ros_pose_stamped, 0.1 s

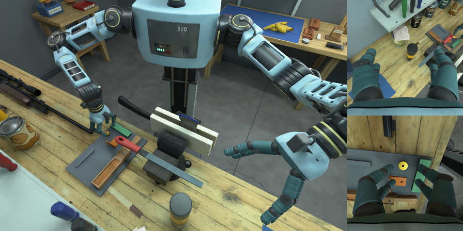R 362 -266 67, 1 -1 -100, -97 24 -1, 44, tips 19 -30 131, 19 30 131, -19 30 131, -19 -30 131. L 623 263 388, 36 -65 -67, -87 -49 0, 112, tips 19 66 131, 19 -66 131, -19 -66 131, -19 66 131. Base. Camera 782 142 753, -62 -13 -77, -20 98 0
right_pose: {position: {x: 0.3617, y: -0.2661, z: 0.0670}, orientation: {x: -0.615, y: 0.788, z: -0.004, w: 0.000}}
right_gripper: {position: 0.0440}
right_thumb: {thumb_x: 0.0186, thumb_y: -0.0301, thumb_z: 0.1307}
right_index: {index_x: 0.0186, index_y: 0.0300, index_z: 0.1308}
right_middle: {middle_x: -0.0186, middle_y: 0.0302, middle_z: 0.1310}
right_ring: {ring_x: -0.0186, ring_y: -0.0296, ring_z: 0.1309}
left_pose: {position: {x: 0.6228, y: 0.2630, z: 0.3882}, orientation: {x: 0.790, y: -0.460, z: 0.351, w: 0.206}}
left_gripper: {position: 0.1117}
left_thumb: {thumb_x: 0.0186, thumb_y: 0.0661, thumb_z: 0.1311}
left_index: {index_x: 0.0186, index_y: -0.0661, index_z: 0.1310}
left_middle: {middle_x: -0.0186, middle_y: -0.0661, middle_z: 0.1310}
left_ring: {ring_x: -0.0186, ring_y: 0.0661, ring_z: 0.1310}
base: {forward: 0.0000, left: 0.0000, turn_left: 0.000}

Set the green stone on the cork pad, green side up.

right_pose: {position: {x: 0.3375, y: -0.2585, z: 0.0656}, orientation: {x: -0.562, y: 0.827, z: 0.001, w: 0.000}}
right_gripper: {position: 0.0444}
right_thumb: {thumb_x: 0.0186, thumb_y: -0.0303, thumb_z: 0.1308}
right_index: {index_x: 0.0186, index_y: 0.0304, index_z: 0.1309}
right_middle: {middle_x: -0.0186, middle_y: 0.0305, middle_z: 0.1312}
right_ring: {ring_x: -0.0186, ring_y: -0.0293, ring_z: 0.1310}
left_pose: {position: {x: 0.6231, y: 0.2630, z: 0.3881}, orientation: {x: 0.789, y: -0.459, z: 0.351, w: 0.206}}
left_middle: {middle_x: -0.0186, middle_y: -0.0662, middle_z: 0.1310}
left_ring: {ring_x: -0.0186, ring_y: 0.0662, ring_z: 0.1310}
base: {forward: -0.0001, left: 0.0002, turn_left: 0.000}
